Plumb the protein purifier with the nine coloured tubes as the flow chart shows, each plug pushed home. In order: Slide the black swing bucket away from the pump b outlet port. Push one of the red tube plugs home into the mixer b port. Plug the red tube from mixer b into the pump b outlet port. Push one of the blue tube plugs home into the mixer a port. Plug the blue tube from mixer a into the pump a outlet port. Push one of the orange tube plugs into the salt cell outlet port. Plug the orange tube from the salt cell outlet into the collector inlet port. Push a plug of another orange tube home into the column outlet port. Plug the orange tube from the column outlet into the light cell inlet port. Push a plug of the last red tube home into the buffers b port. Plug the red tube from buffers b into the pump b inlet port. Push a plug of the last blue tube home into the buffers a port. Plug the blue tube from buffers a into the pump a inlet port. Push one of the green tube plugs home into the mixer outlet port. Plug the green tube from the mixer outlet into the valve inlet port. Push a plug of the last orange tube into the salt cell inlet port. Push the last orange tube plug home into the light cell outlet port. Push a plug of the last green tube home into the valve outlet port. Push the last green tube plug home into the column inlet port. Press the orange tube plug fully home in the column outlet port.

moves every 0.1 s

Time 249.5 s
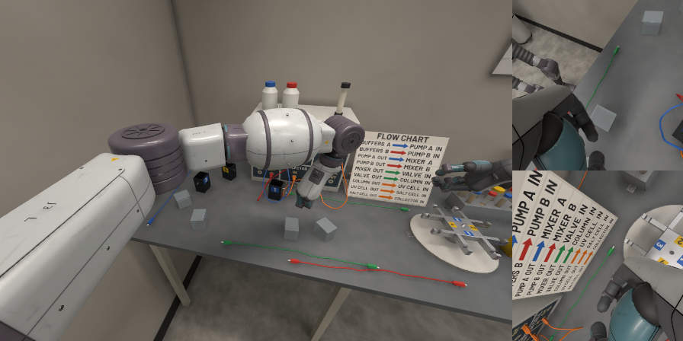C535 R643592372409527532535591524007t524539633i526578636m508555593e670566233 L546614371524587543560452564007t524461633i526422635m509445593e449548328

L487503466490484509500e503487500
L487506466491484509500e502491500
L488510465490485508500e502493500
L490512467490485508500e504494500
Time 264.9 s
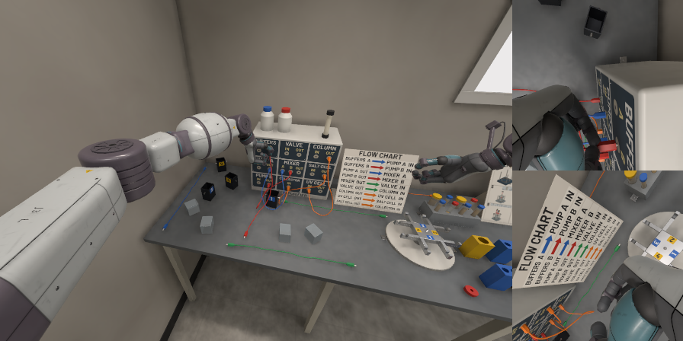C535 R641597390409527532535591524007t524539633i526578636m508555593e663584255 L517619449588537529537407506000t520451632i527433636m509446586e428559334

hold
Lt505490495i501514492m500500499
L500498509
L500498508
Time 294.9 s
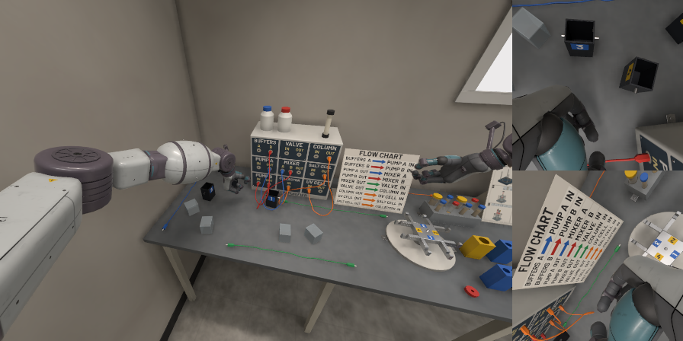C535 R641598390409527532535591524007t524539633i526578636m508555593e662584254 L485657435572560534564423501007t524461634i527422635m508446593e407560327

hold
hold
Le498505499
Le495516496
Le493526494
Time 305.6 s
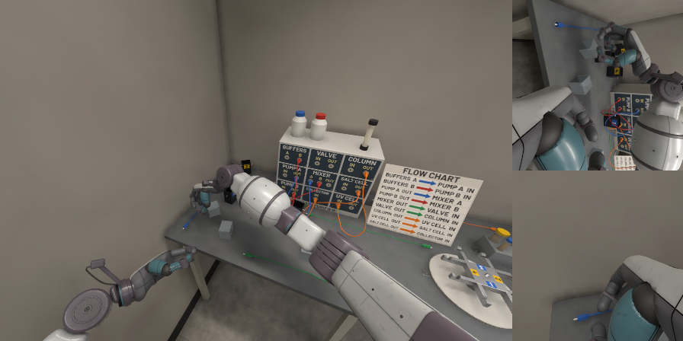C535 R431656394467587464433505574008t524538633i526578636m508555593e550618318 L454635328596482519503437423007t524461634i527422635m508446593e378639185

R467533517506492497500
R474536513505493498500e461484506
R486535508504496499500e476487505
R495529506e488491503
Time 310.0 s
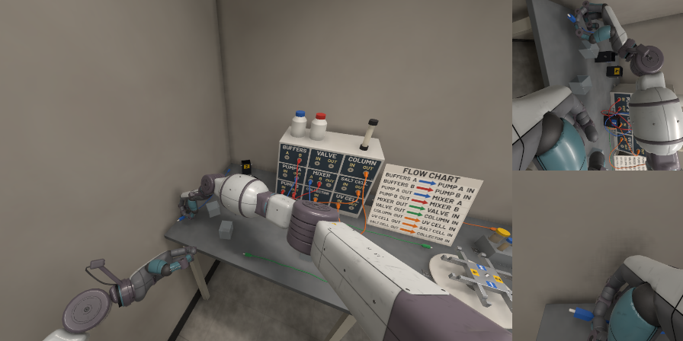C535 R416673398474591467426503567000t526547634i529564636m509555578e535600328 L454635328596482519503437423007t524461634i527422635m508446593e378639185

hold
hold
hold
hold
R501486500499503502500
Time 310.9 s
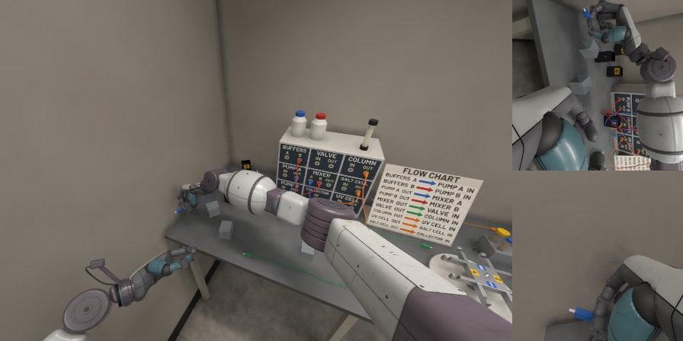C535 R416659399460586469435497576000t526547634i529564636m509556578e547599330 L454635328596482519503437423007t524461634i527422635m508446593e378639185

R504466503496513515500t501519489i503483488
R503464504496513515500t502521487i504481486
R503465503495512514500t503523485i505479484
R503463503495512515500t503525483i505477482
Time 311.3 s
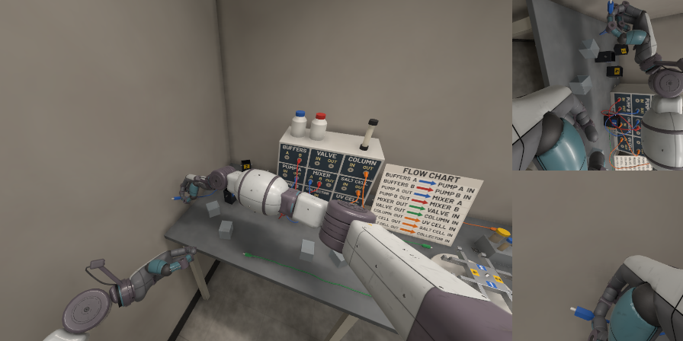C535 R417643401437573474452490587000t525548634i528564635m509556578e559601329 L454635328596482519503437423007t524461634i527422635m508446593e378639185

R503462504494512515500t503524485i505478484
R503462503494511515500e515508494
R503460504494511515500
R502459504493511515500i505478483
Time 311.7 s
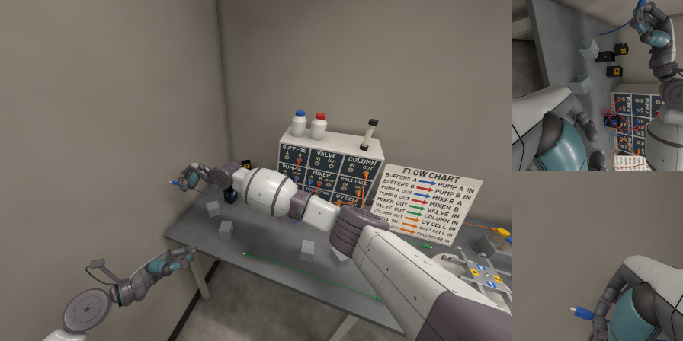C535 R418628403421558480467489594000t525548634i528564635m509556578e566604327 L454635328596482519503437423007t524461634i527422635m508446593e378639185

R502460503492510515500t503525483i505477482
R502457504493510515500
R502456505492510515500
R501456504491510515500t503525484
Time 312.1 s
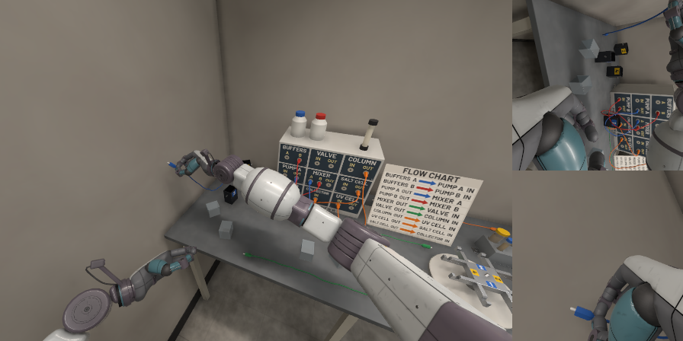C535 R419606405407535488486496599000t526548634i528564635m509556578e565613322 L454635328596482519503437423007t524461634i527422635m508446593e378639185

R500454504491509515500e483519488
R501452504491509515500e480516490
R501449504490509515500e476514491
R502449503489508514500
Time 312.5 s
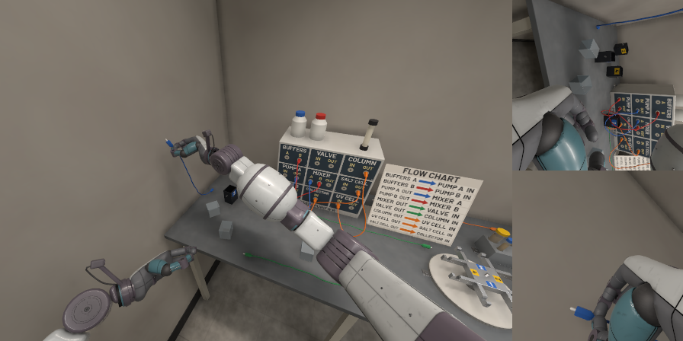C535 R420587408401516496497506600000t526548634i528564635m509556578e557620317 L454635328596482519503437423007t524461634i527422635m508446593e378639185

R503448503489508514500
R507448502489508513500e480500499
R510449500489507512500e498487510
R516447497489507511500t503523485i505478484e514477517
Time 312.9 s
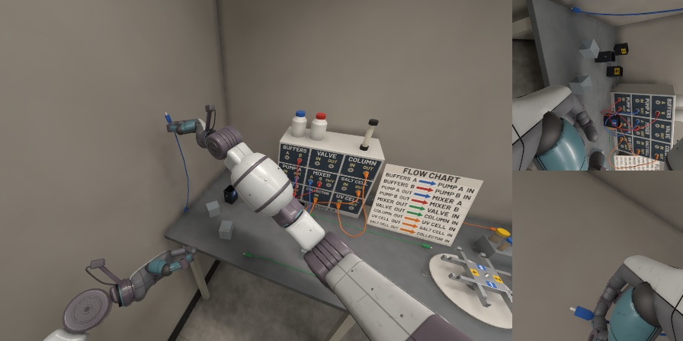C535 R423561409400495507506525597000t526548634i528564635m509556578e551619318 L454635328596481519503437423007t524461634i527422635m508446593e378639185

R522452494487507511500i505478483e524474519
R529456490487506510500t503525483i505477482e525479514
R534461486487505509500e518491505
R539471481487505509500e514503497
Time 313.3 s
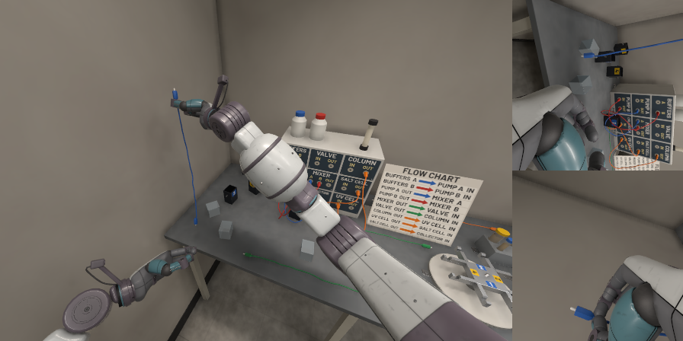C535 R435541406403483519509544589000t525548634i528564635m509556578e559611323 L454635328596482519503437423007t524461634i527422635m508446593e378639185

R543481477487505508500e516510492
R547492474487505507500e519515489
R549498473486505506500e522516486
R549507475486504506500e515521482
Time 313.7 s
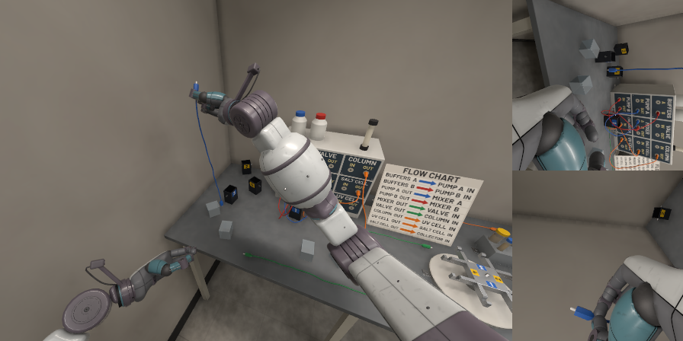C535 R453536397407477529510560580000t525548634i528564635m509556578e567617318 L454635328596482519503437423007t524461634i527422635m508446593e378639185

R549512478486504505500e514522480
R547521483485504504500e519521479
R546524487486505503500e524516480
R545530494485505502500e512521477
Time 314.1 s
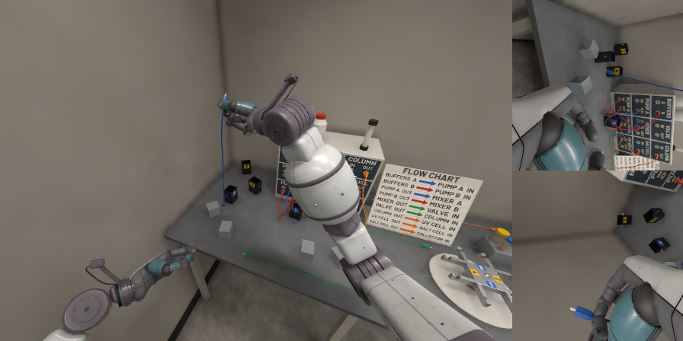C535 R474542389411478541511576565000t525548634i528564635m509556578e575625310 L454635328596482519503437423007t524461634i527422635m508446593e378639185

R542536499485505502500e500526475
R537540505485505501500t503525484e503522477
R533543510485506500500e506516481
R530543514485506500500e491517482
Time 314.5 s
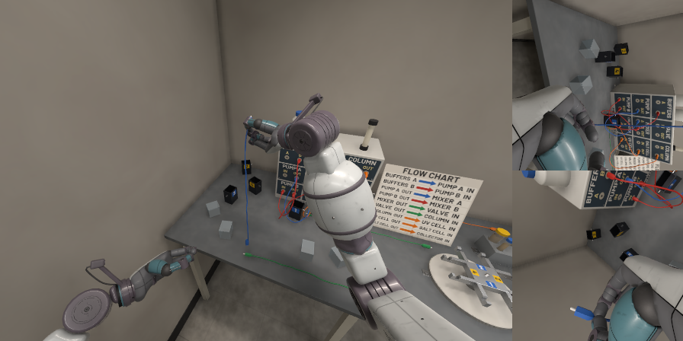C535 R493560390416487553514589543000t525549634i528564635m509556578e577634300 L454635328596482519503437423007t524461634i527422635m508446593e378639185

R527545517485506500500e487516485
R523545519485507499500
R521545521485508498500
R520545522485508497500
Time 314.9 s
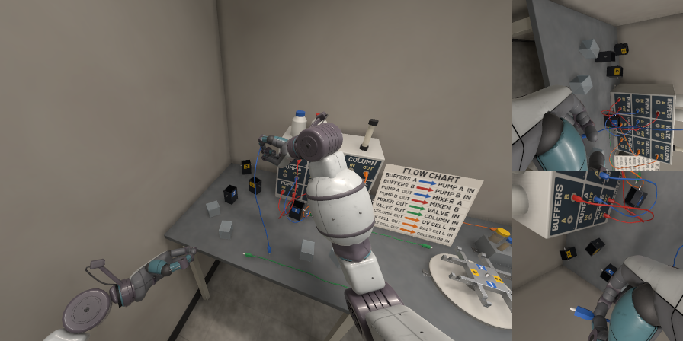C535 R504579398422500562518596522000t525549634i528564635m509556578e574639295 L454635328596482519503437423007t524461634i527422635m508446593e378639185

R520545523486508497500e504499500
R519544523486509496500e504497502
R519544523486509496500e501496504
R518543523487509496500e499496505
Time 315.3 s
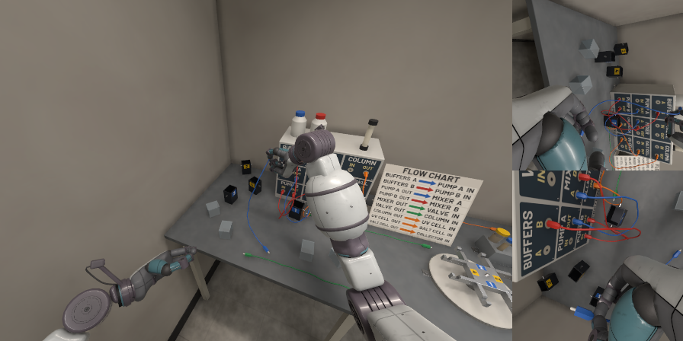C535 R512599409430517570523597499000t525549634i528564635m509556578e575639296 L454635328596482519503437423007t524461634i527422635m508446593e378639185

R519543524487509495500e499495507
R518537526488509495500e497491512
R517529527489509495500e496488515
R514519525493507497500e497488515
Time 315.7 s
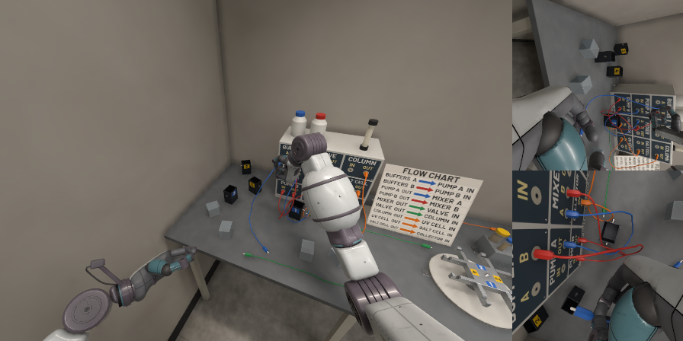C535 R520614419439532573527594481000t525549634i528564635m509556578e574636300 L454635328596482519503437423007t524461634i527422635m508446593e378639185

R511508522497503498500
R509502518499501499500
R506499514
R503499507t503523485i505478484
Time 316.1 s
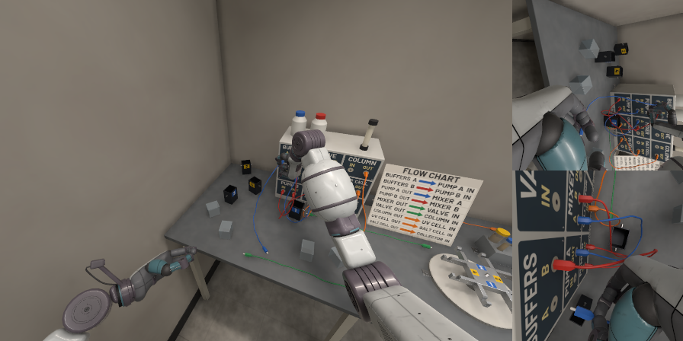C535 R524618428443537574528593475000t525549634i528564635m509556578e574631304 L454635328596482519503437423007t524461634i527422635m508446593e378639185

R501500502t502520488i504481487m500501499
Rt501516491i503484490m500501498
Rt501512493i503488492
R500499500m500499500
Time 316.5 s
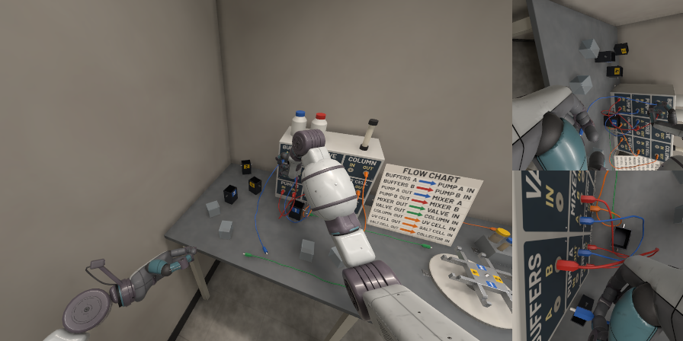C535 R525618429443537574528593475000t525548634i528564636m509557577e574631305 L454635328596482519503437423007t524461634i527422635m508446593e378639185

Rm500499501
hold
Rm500500501
Rm500500501
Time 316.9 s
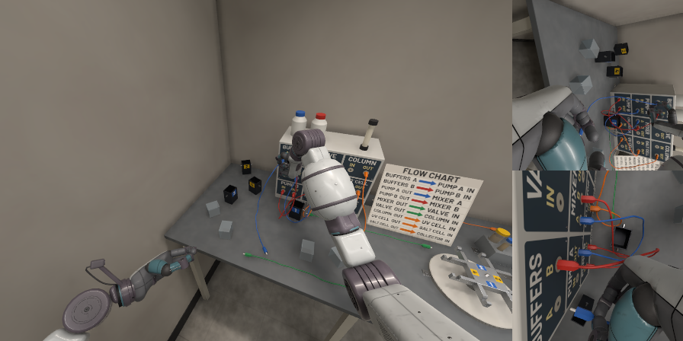C535 R525618429443537574528593475000t525548634i528564636m509556577e574631305 L454635328596482519503437423007t524461634i527422635m508446593e378639185

R504499502
R509497505
R509496506
R505498505
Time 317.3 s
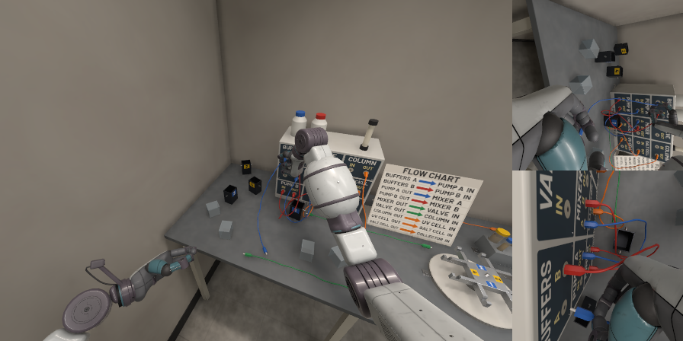C535 R527617431444537574528593475000t525548634i528564636m509556578e575630306 L454635328596482519503437423007t524461634i527422635m508446593e378639185

R502500503
R501500503
R501500504
R502500504
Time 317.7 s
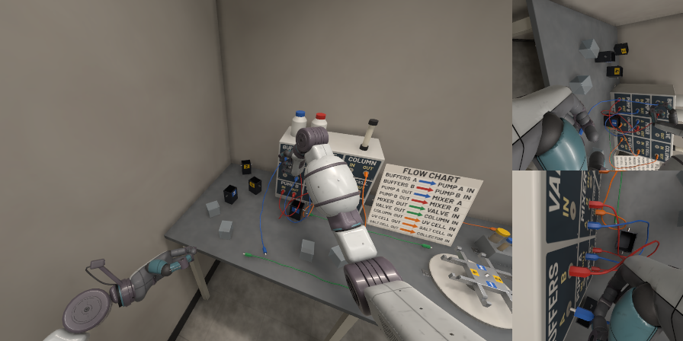C535 R528617432444537574528593475000t525548634i528564636m509556578e575629306 L454635328596481519503437423007t524461634i527422635m508446593e378639185

hold
R501500502
R502500501t501516491i503485490
R504500499t502518489i504483488
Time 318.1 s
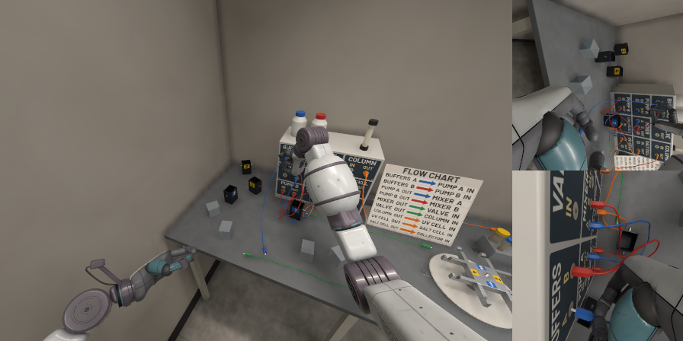C535 R529617433443537574528593475000t525548634i528564636m509556578e575629307 L454635328596481519503437423007t524461634i527422635m508446593e378639185

R506501499t502521487i504481486
R507501499t503523485i505479484
R506501500t503525483i505477482
hold
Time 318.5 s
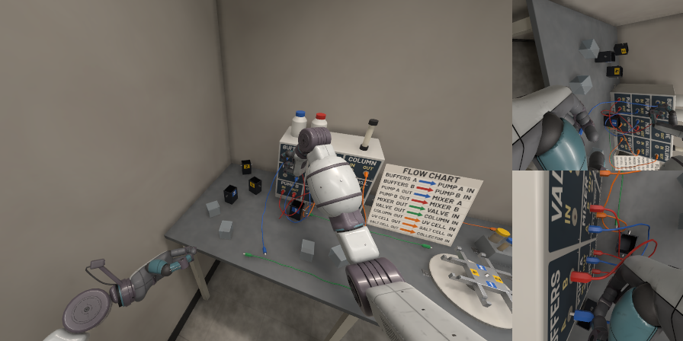C535 R530617432443537574529593476000t525548634i528564636m509556578e576630306 L454635328596481519503437423007t524461634i527422635m508446593e378639185

hold
hold
R504500505
R506500508
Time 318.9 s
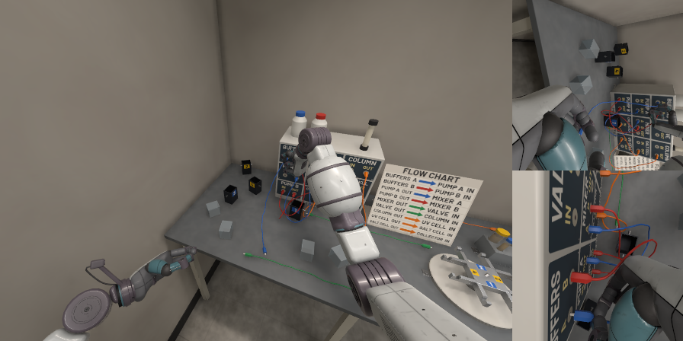C535 R531617432443537574529593476000t525548634i528564635m509556578e576629306 L454635328596481519503437423007t524461634i527422635m508446593e378639185

R506500510
R507501511
R508501513t503523485i505478484
R510501515t503521486i505480485m500500501
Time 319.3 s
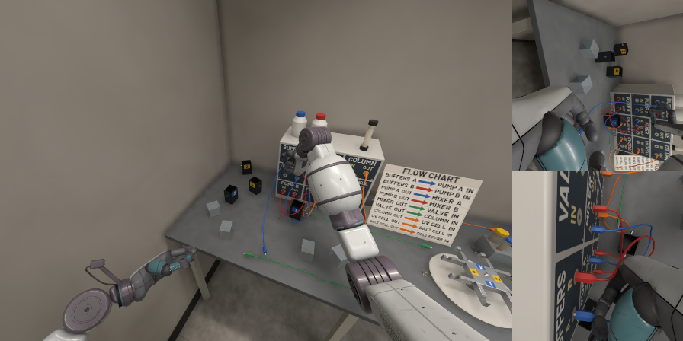C535 R532617435443537574529593476000t525548634i528564635m509556578e576628308 L454635328596481519503437422007t524461634i527422635m508446593e378639186

Rt502519488i504482487m500500502
Rt502518489i504482488
Rt502519489m500499502
Rt502519488i504481487
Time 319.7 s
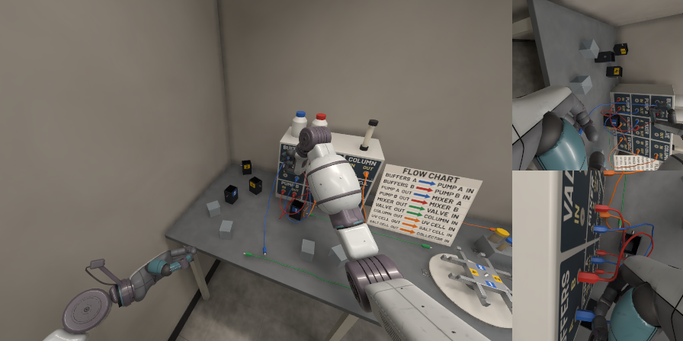C535 R532617435443537574528593476000t525548634i528564635m509556580e576628308 L454635329596481519503437422007t524461634i527422635m508446593e378639186

Rt502520488
R508502510 L502501503499500500500
R504501505t503521487i505480486e503496502 L505499505495500496500
R500500501e502498501 L508498506490499493500
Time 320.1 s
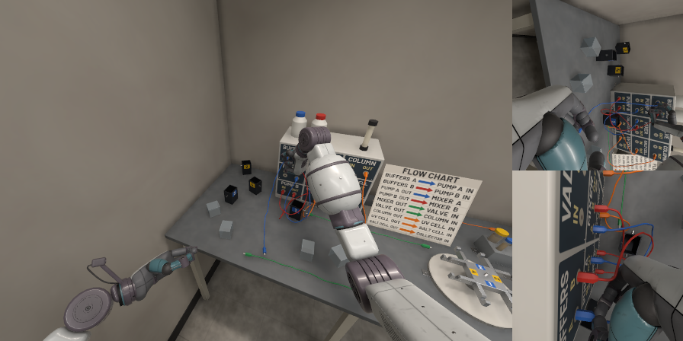C535 R531617435444537574528593476000t525548634i528564635m509555581e576628308 L455634329595478520501433425007t524461634i527422635m508446593e378639186

R500500501t502514491i503487491m500500503 L509500507486499491500
Rt500501497i500502497m500497505 L509504505485499490500
R501500501t499492499i498512500m500501507 L507506505485499489500
Rt499490499i498514500m500500505 L508506505485499489500
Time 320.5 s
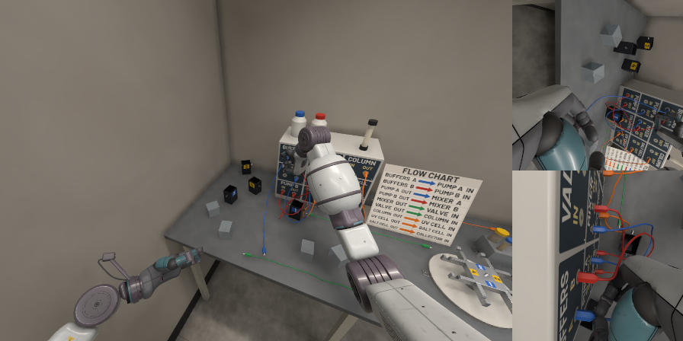C535 R531617434444537574528593476000t524545632i527571634m509554587e576628307 L458635331591469528490419442007t524461634i527422635m508446593e377639189

R500501501t500489501i498513501m500500504 L509506505484499490500
R501500500t500495501i499505501m500500503 L509506505484499490500
R505497498t500499500m500500505 L508505505484499490500
R508495494t500501500 L508505505484499490500
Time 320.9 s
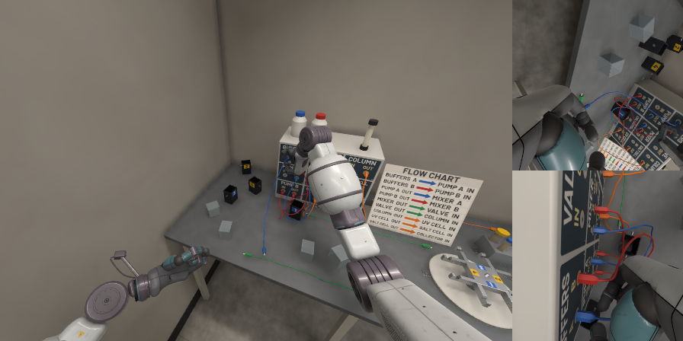C535 R532616433444537574528593475009t524538633i526579636m509554592e576628307 L461637334585463537478410462007t524461634i527422635m508446593e377640192

R505492484 L508505504484499491500
R499490473t500501500 L508505504484499491500e500502509
R494484462501498499500i500499499 L509504504483500491500e500502511
R493482453502496497500 L509504504483500492500e499502512
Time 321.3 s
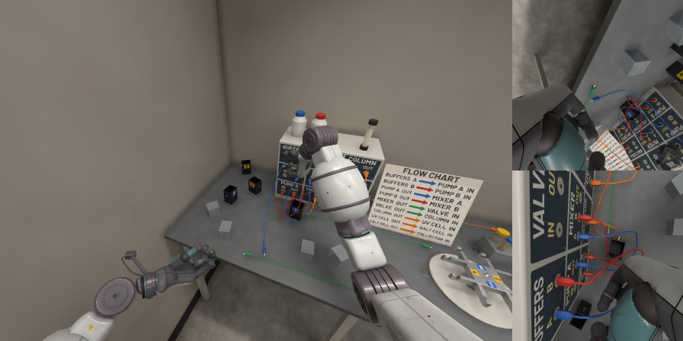C535 R531611420443537573530593477007t524539633i526578635m509554593e579632302 L465640336579462548465408484007t524461634i527422635m508446593e377641196

R495480449503492495500 L508503505483499492500
R499482448504489494500i500499500e523508482 L509504505483499492500
R509481450505486493500e532504480 L509503506483500493500
R518484452506485492500e538502478 L509503506483500493500
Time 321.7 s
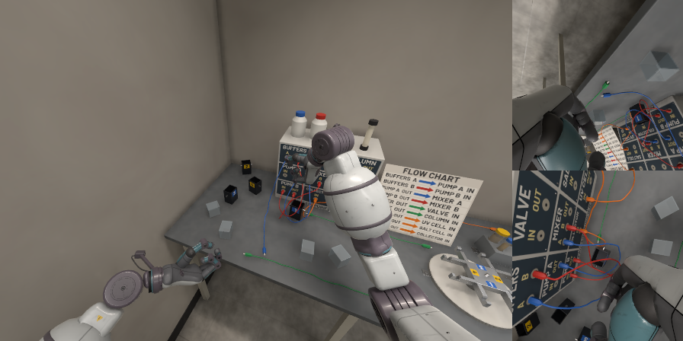C535 R532604401437538568540591487007t524539633i526578635m509554593e588636294 L468641338575466557456410504007t524461634i527422635m508446593e376641201

R527489456506484491500e543501474 L508504505483499493500
R532492459506484491500e546498471 L509503505483499494500
R536492463506483491500 L509502505482500494500
R537495467506483491500 L508503506482500494500
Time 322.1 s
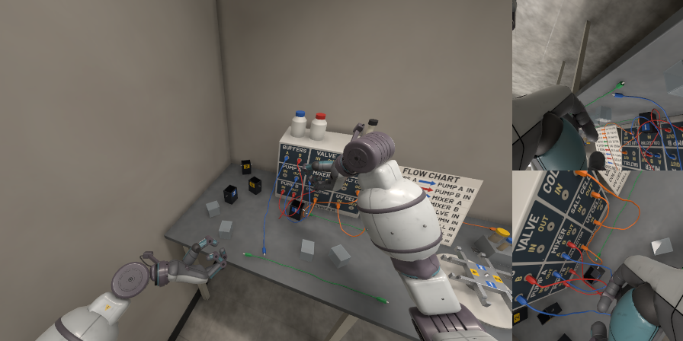C535 R546600381428542555555583509007t524539633i526577635m509554593e607635282 L471643341571476566446421528007t524461634i527422635m508446593e375641208

R537497470507484491500 L509504506482499494500
R537497472507484491500 L509502506482499495500
R536498473507484490500 L509502505482499495500
R536498474507484491500 L508502506482499496500
